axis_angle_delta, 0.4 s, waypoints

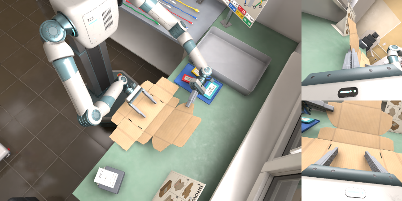R 536 -46 843, 89 10 -44, 12 -99 0, 110. L 720 109 931, 24 -96 -16, -58 -28 76, 2. Base. Camera 851 -450 2123, -25 32 -91, 74 67 4

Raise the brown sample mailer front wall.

right position: 0.0 -0.1 -1.2; rotation: -0.40 0.92 0.03 1.0
left position: -0.1 -0.1 0.1; rotation: 0.26 -0.96 -0.14 0.9; gripper: 0.0
base: 0.0 0.0 0.0
